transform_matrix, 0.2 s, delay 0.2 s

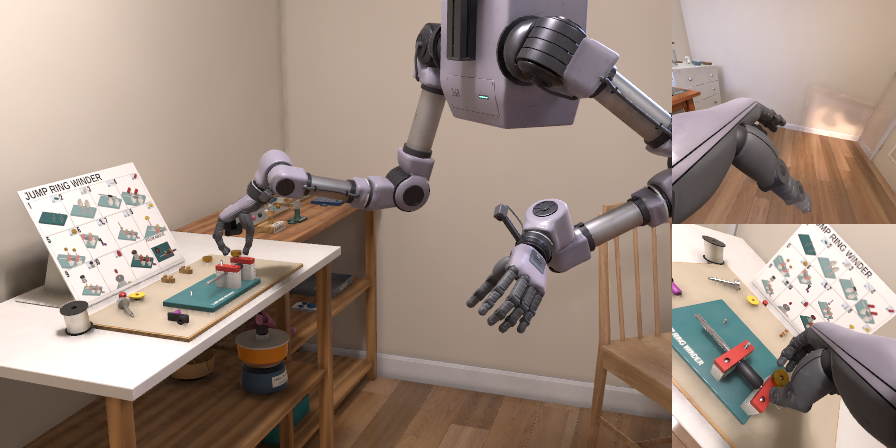R 503 -380 96, -1 -1 -100, 90 -43 0, 32, tips 15 24 124, 23 71 125, 5 71 125, -11 40 65, -27 37 58. L 243 364 164, 72 -6 -69, -24 -95 -17, 96, tips 15 12 123, 26 -105 124, 5 -106 125, -16 -106 122, -40 -102 103. Base. Camera 855 1495 619, -30 -92 -24, -95 31 -2
right matrix: 0.430 0.903 -0.007 0.503 0.903 -0.430 -0.011 -0.380 -0.012 -0.002 -1.000 0.096; gripper: 0.032; thumb: 0.015 0.024 0.124; index: 0.023 0.071 0.125; middle: 0.005 0.071 0.125; ring: -0.011 0.040 0.065; little: -0.027 0.037 0.058
left matrix: 0.647 -0.242 0.723 0.243 -0.292 -0.955 -0.058 0.364 0.704 -0.174 -0.688 0.164; gripper: 0.096; thumb: 0.015 0.012 0.123; index: 0.026 -0.105 0.124; middle: 0.005 -0.106 0.125; ring: -0.016 -0.106 0.122; little: -0.040 -0.102 0.103
base: 0.000 0.000 0.000

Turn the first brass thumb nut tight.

right matrix: -0.454 0.891 -0.006 0.502 0.891 0.454 -0.004 -0.380 -0.001 -0.008 -1.000 0.096; gripper: 0.031; index: 0.022 0.070 0.125; middle: 0.005 0.070 0.125; ring: -0.011 0.040 0.066; little: -0.027 0.038 0.060
left matrix: 0.647 -0.241 0.723 0.243 -0.292 -0.955 -0.057 0.364 0.704 -0.174 -0.688 0.164
